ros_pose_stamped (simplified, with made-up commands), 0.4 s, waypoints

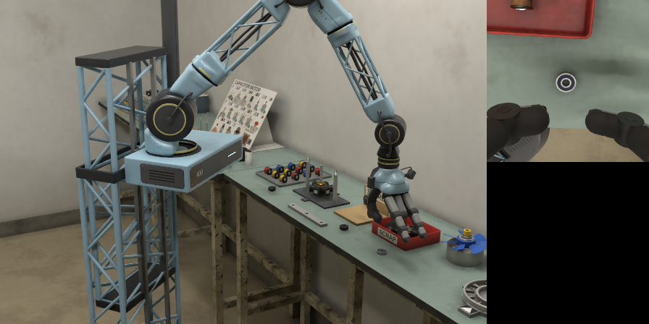R 644 180 93, 0 -1 -100, 79 -62 0, 31, tips 0 -29 158, 30 123 158, 0 26 160, -30 125 157. Base. Camera 969 -1486 793, -40 87 -30, 91 42 -1
pose: {position: {x: 0.6443, y: 0.1803, z: 0.0927}, orientation: {x: 0.900, y: 0.436, z: -0.002, w: 0.002}}
gripper: {position: 0.0310}
thumb: {thumb_x: 0.0000, thumb_y: -0.0286, thumb_z: 0.1583}
index: {index_x: 0.0303, index_y: 0.1234, index_z: 0.1582}
middle: {middle_x: 0.0000, middle_y: 0.0257, middle_z: 0.1599}
ring: {ring_x: -0.0303, ring_y: 0.1248, ring_z: 0.1568}
base: {forward: 0.0000, left: 0.0000, turn_left: 0.000}

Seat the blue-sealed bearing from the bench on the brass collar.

pose: {position: {x: 0.6433, y: 0.1804, z: 0.0089}, orientation: {x: 0.900, y: 0.437, z: 0.003, w: 0.003}}
gripper: {position: 0.0309}
thumb: {thumb_x: 0.0000, thumb_y: -0.0279, thumb_z: 0.1584}
index: {index_x: 0.0303, index_y: 0.1247, index_z: 0.1574}
middle: {middle_x: 0.0000, middle_y: 0.0258, middle_z: 0.1598}
ring: {ring_x: -0.0303, ring_y: 0.1253, ring_z: 0.1567}
